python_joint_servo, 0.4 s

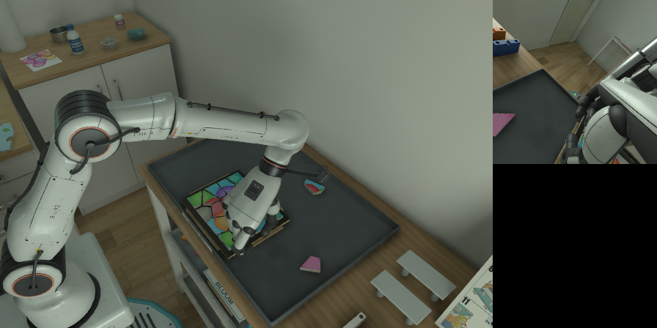R joints 13 28 87 -58 124 114, 508 -182 44, 0 1 -100, -98 -21 0, 21, tips 24 37 154, 24 96 157, 9 62 103, -14 57 91, -31 57 81. Torso joints 357. Base. Camera 194 -623 807, 41 61 -68, 82 -58 -3
arm.servo_j([0.233, 0.490, 1.512, -1.007, 2.156, 1.983])
arm.gripper.move(0.021)
arm.move_thumb(0.024, 0.037, 0.154)
arm.move_index(0.024, 0.096, 0.157)
arm.move_middle(0.009, 0.062, 0.103)
arm.move_ring(-0.014, 0.057, 0.091)
arm.move_little(-0.031, 0.057, 0.081)
torso.move(0.357)
base.move(0.000, 0.000, 0.000)

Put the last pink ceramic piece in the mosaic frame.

arm.servo_j([0.284, 0.624, 1.306, -1.157, 2.032, 1.674])
arm.move_index(0.025, 0.095, 0.156)
arm.move_middle(0.009, 0.062, 0.105)
arm.move_ring(-0.014, 0.057, 0.094)
arm.move_little(-0.030, 0.056, 0.083)
